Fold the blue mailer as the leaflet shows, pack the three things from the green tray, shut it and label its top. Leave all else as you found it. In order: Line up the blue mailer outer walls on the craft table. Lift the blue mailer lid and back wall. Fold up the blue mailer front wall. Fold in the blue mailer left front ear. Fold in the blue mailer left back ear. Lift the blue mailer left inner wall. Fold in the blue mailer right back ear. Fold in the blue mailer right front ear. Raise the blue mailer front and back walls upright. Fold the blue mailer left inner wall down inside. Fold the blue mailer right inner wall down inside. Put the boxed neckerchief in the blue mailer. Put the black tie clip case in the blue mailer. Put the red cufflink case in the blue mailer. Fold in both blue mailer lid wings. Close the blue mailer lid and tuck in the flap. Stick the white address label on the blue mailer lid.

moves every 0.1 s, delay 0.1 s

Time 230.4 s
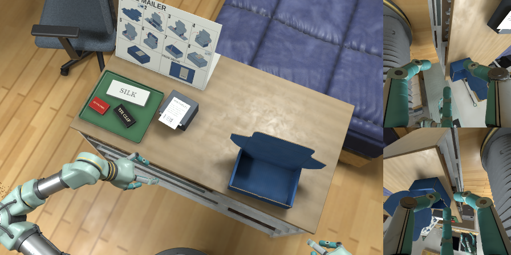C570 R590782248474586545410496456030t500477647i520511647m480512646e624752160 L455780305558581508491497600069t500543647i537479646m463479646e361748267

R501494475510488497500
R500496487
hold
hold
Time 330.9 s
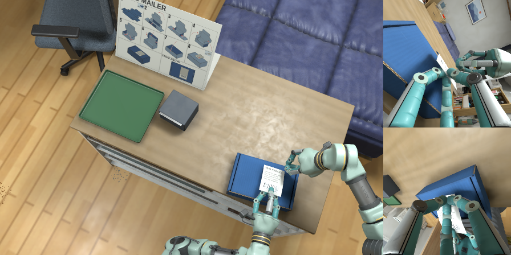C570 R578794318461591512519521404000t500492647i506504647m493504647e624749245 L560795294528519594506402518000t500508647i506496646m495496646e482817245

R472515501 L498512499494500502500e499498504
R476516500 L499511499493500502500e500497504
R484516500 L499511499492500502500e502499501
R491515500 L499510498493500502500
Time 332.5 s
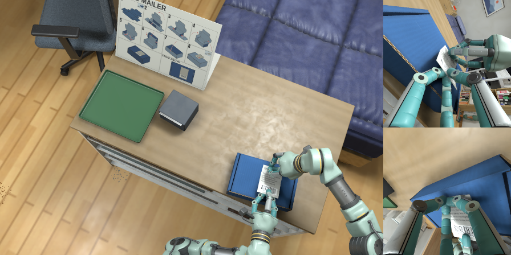C570 R566806318461591513519521404000t500493646i504503645m493502646e620757248 L560803294527532591510405531000t500508647i507496646m495496646e482818244

Rm520490487 Lt500495497i495503497m505503497
Rt500516491i483489488 Lt500501500i499500500m501500500
Rt500513493i486492491m517492490 L499498500t500502500i501499500m499499500
Rt500506497i494497497m508497496 Lt500502500i502499500m498499500
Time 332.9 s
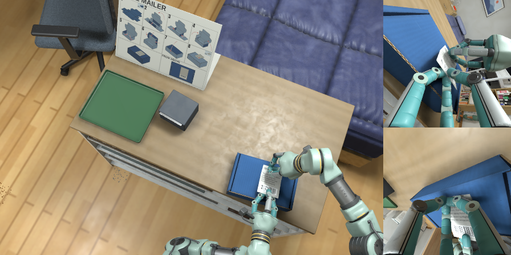C570 R566806318461591513519521404000t500493646i504503645m493502646e620757248 L560803294527532591510405531000t500509647i507496646m494496646e482818244

Rt500503499i498499500m504499498
Ri498500500m504499498 Lm498499500
Rt500503498 Lt500503500i502499500m496498500
Rt500503498 Lm495497500
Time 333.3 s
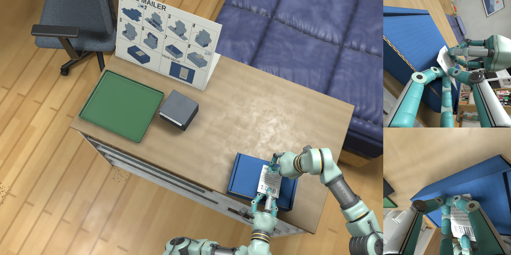C570 R566806318461591513519521404000t500492647i504503645m492502647e620757248 L560803294527532591510405531004t500511647i509494646m493495646e482818244

Rm505498497 L500498499m494497501
Rt500503498m504498497
Lt500503500i504498500m493498501
Ri499501500 L499498499i504498499m497500500
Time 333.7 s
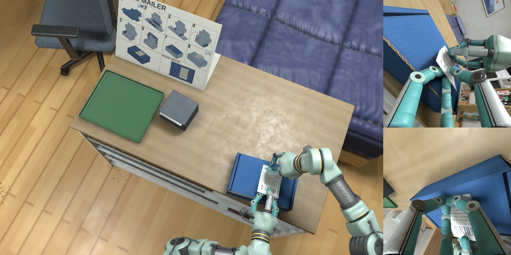C570 R566806318461591512519521404000t500491646i503503645m491502646e620757248 L560803294527532591510405531011t500513647i511493647m489492646e483818244

Lt500502499m499500500
Rt500503499 Li503500500
L498498500t500503500i504499501m498499501
L499498500t500503500i502499500m498499500
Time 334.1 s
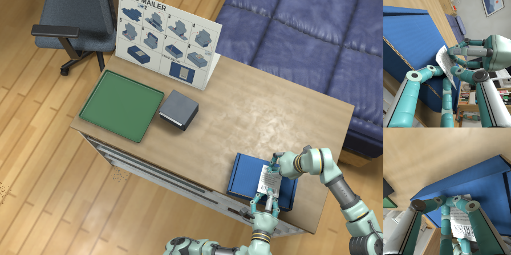C570 R566806318461591513519521404000t500491646i503503644m491502646e620757248 L560803294527532591510405531017t500516646i515491646m486492646e483818244

Rt500502498 L498498497i501499500m498499500
Rt500507496i493498496m510495494 L496498491e498499502
Rt500508495i492498495m511494493 L495498485e497498504
Rt500502499i500502500m504499498 L493499483e496497506
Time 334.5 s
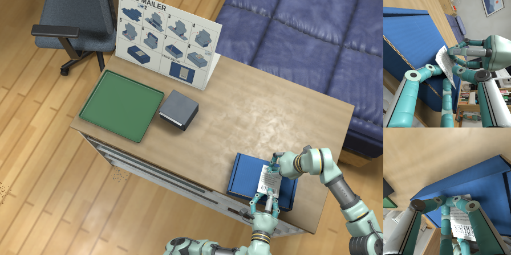C570 R566806318461591513519521404000t500491646i503503644m491502646e620757248 L560802293527532591510405531022t500519647i516491646m484491646e483818244

Rt500501499m503499499 L493499482e498499502
L493499482e498501499
L494499482e499501499
L494499482e499500501
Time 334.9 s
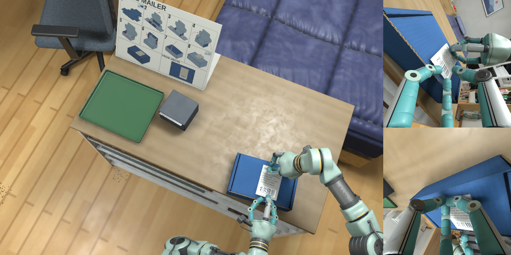C570 R566806318461591513519521404000t500491645i504503643m491502646e620757248 L558802287527532591510405531022t500519647i516491646m484490646e482818245

Ri500502501 L495499486e500499502
Rm503499499 L496498491e500499502
hold
hold
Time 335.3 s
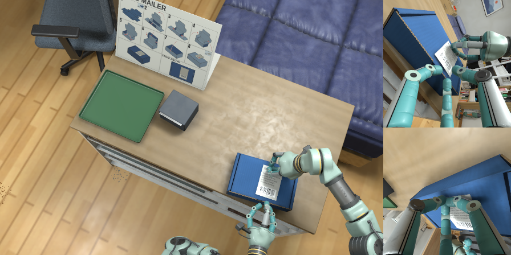C570 R566806318461591512519521404000t500491645i504503643m491501646e620757248 L556802282527532591510405531022t500519647i516491646m484490646e481818245

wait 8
Rt500501500
hold
hold
Rt500506497i494499497m509496495
Rt500511493i488495492m515492489
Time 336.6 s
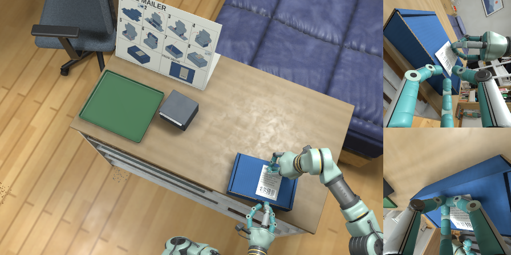C570 R566806318461591513519521404000t500491645i504503643m491501646e620757248 L556802282527532591510405531022t500519647i516491646m484490646e481818245

Rt500512492i486494490m517491487
Ri487495491
Rm515492489
Rt500508495i491496494m512494492
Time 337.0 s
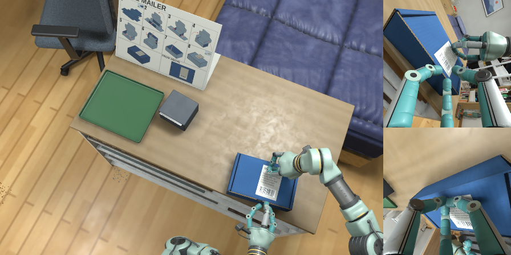C570 R566806318461591513519521404000t500491644i503503642m492500644e620757248 L556802282527532591510405531022t500519647i516491646m484490646e481818245

Rt500502499i499501500m503499498
Rt500499501i503503502m500501500
Rt500499501
Rt500501499i500501500m504498498
Rt500507496i493498496m511494493
Rt500511493i489495491m516491488
Ri489495492m515492489
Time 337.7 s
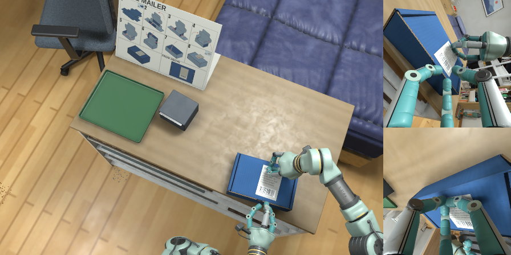C570 R566806318461591512519521404000t500491644i503503642m491500644e620757248 L556802282527532591510405531022t500519647i516491646m484490646e481818245

Rt500510494m514493490
Ri490495493 L499500499t500498500i498501500m501501500
Ri491495493 L500507500501500499500t500497499i497502499m504502499
Rm513494491 L500517500503500499500t500499500i499500500m501501500
Ri491494493 L499524501505500498500t500499499i498501499m502501499
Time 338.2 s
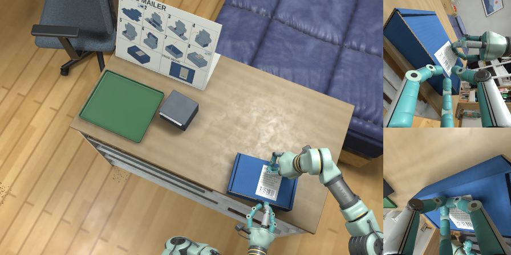C570 R566807318461591513519521404000t500491643i502503641m492499643e620758248 L556803282527532591509405531019t500517646i515491646m485491646e481818245

Rt500509495 L499527501506500498500t500496499i495503498m505503498
R498502494 L500527503506500498500t500499501i500500501m500500501
R497502489m513495491 L501526504505500498500t500499499i498501499m502501499
R496502484 L501518504504500499500t500500501i501499501m499499501
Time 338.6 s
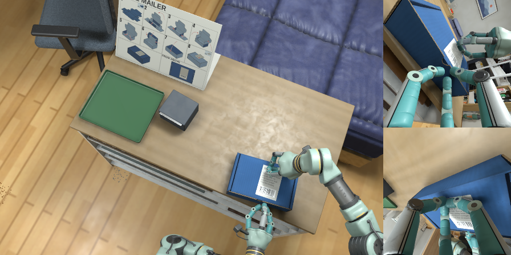C570 R566807318461591513519521404000t500491643i502503641m492499643e620758248 L556812283528526593508403525012t500515646i512493645m488493645e476818246

R495502482 L500510502t500499500i499501500m501501500
R493503481t500505497i497498498m507499496 Lt500495499i495503498m505503498
R494503483i497497498m507498496 Lt500495498i494504497m507504497
R494503483t500505497i496496497m509497495 Lt500495498i493504497m507504497
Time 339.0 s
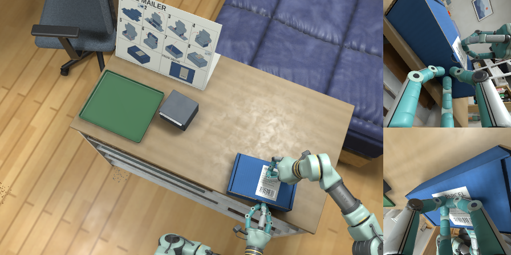C570 R565807313461591513519522404000t500491643i503503641m491499643e623758245 L557817284528522594507402521010t500513646i511493645m489494645e474818247

R494502483t500508497i493495496m511496494 Lt500503502i503498503m496498503
R494502482t500510496i491494495m514496493 Li505497503m495497503
R494502482t500512496i489493494m515495492
R494503483t500513495i488492493m517494491 Lt500504502
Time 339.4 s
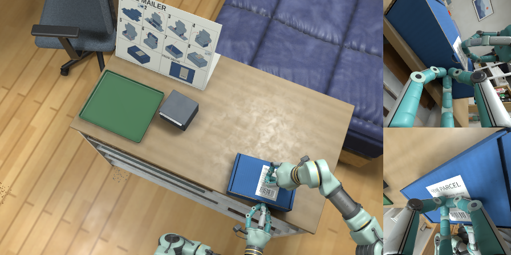C570 R563807308461591513519522404000t500491643i503503642m492500643e625759243 L557817284528522593507403521007t500511645i510494646m490494646e474818247

R493503482t500513495i489492494m516495492 Lt500504502
R494504482t500513495i488491493m517494491 Lt500505502
R494504482t500514493i486490491m519493489
R494505482t500515492i485490490m520493488 Lt500506502
